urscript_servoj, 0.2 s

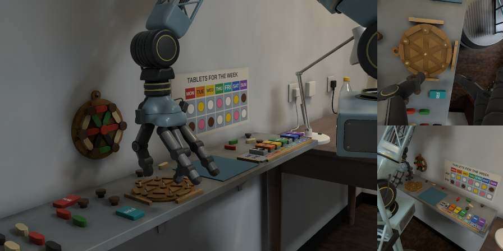R joints 18 39 47 125 -48 37 -99, 547 183 71, -1 0 -100, -95 31 1, 69, tips 0 -47 176, 30 124 157, 0 45 178, -30 123 159. Torso joints 489. Camera 172 947 340, 37 -91 -19, -93 -36 -4
servoj([0.3197, 0.6811, 0.8187, 2.1770, -0.8429, 0.6508, -1.7222])
rq_move(139)
set_thumb([0.000, -0.047, 0.176])
set_index([0.030, 0.124, 0.157])
set_middle([0.000, 0.045, 0.178])
set_ring([-0.030, 0.123, 0.159])
set_torso([0.489])

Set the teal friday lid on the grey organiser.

servoj([0.2138, 0.7297, 0.8030, 2.0872, -0.8350, 0.6895, -1.6768])
rq_move(137)
set_thumb([0.000, -0.048, 0.176])
set_ring([-0.030, 0.125, 0.156])
set_torso([0.490])
